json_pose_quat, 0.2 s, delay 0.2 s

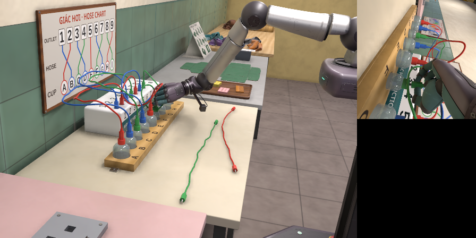R 769 16 89, 90 2 -45, 6 98 17, 1, tips 13 35 106, 19 55 109, 6 45 62, -10 43 56, -22 42 50. Base. Camera 368 1385 566, 19 -92 -35, -97 -23 6
{"arm": {"position": [0.769, 0.016, 0.089], "rotation": [0.524, 0.071, 0.847, 0.055], "gripper": 0.001, "thumb": [0.013, 0.035, 0.106], "index": [0.019, 0.055, 0.109], "middle": [0.006, 0.045, 0.062], "ring": [-0.010, 0.043, 0.056], "little": [-0.022, 0.042, 0.050]}, "base": [0.000, 0.000, 0.000]}

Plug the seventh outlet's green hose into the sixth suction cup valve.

{"arm": {"position": [0.767, 0.013, 0.089], "rotation": [0.521, 0.095, 0.843, 0.093], "gripper": 0.000, "thumb": [0.020, 0.055, 0.093], "index": [0.024, 0.032, 0.092], "middle": [0.006, 0.045, 0.061], "ring": [-0.010, 0.044, 0.055], "little": [-0.022, 0.043, 0.050]}}
